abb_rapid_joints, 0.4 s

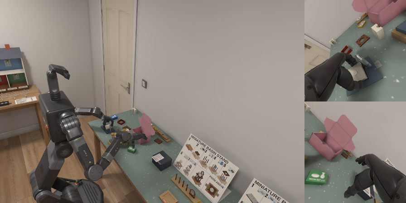R joints 7 40 -8 118 23 -60 16, 484 -299 152, 34 -5 -94, 93 16 33, 96, tips 15 -12 123, 21 106 124, 4 106 125, -13 107 122, -28 104 102. L joints 20 35 -43 112 11 -76 50, 433 166 39, 1 0 -100, -100 -1 -1, 55, tips 15 -12 124, 24 -82 125, 6 -82 125, -10 -42 56, -22 -42 51. Torso joints 389. Base. Camera -205 -1260 1167, 56 68 -47, 80 -60 8
T_ROB_R: MoveAbsJ [6.5,39.7,-8.1,118.3,23.0,-59.7,16.3], vmax, fine, tool0;
T_ROB_R: g_MoveTo 96.0;
T_ROB_R: Set_thumb [15.0,-12.1,123.1];
T_ROB_R: Set_index [21.1,105.7,124.2];
T_ROB_R: Set_middle [4.0,106.4,125.3];
T_ROB_R: Set_ring [-12.5,106.8,121.6];
T_ROB_R: Set_little [-28.2,104.4,102.2];
T_ROB_L: MoveAbsJ [19.9,34.5,-43.4,112.0,10.9,-75.5,50.2], vmax, fine, tool0;
T_ROB_L: g_MoveTo 55.1;
T_ROB_L: Set_thumb [15.1,-11.7,124.5];
T_ROB_L: Set_index [24.1,-81.6,125.3];
T_ROB_L: Set_middle [6.5,-82.1,125.3];
T_ROB_L: Set_ring [-9.9,-42.2,56.5];
T_ROB_L: Set_little [-22.0,-41.8,51.4];
Set_torso [388.6];
Set_base [0.0,0.0,0.0];

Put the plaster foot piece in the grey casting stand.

T_ROB_R: Set_thumb [14.9,-12.0,123.1];
T_ROB_R: Set_index [21.1,105.6,124.3];
T_ROB_R: Set_middle [3.9,106.3,125.3];
T_ROB_R: Set_ring [-12.6,106.7,121.6];
T_ROB_R: Set_little [-28.2,104.3,102.2];
T_ROB_L: MoveAbsJ [19.4,35.0,-43.2,111.9,10.8,-74.7,50.3], vmax, fine, tool0;
T_ROB_L: g_MoveTo 40.1;
T_ROB_L: Set_thumb [16.1,-27.2,122.9];
T_ROB_L: Set_index [22.8,-73.4,125.3];
T_ROB_L: Set_middle [6.3,-74.9,124.2];
T_ROB_L: Set_ring [-10.0,-42.0,56.4];
T_ROB_L: Set_little [-21.5,-41.4,51.7];
Set_base [-0.2,0.0,0.0];
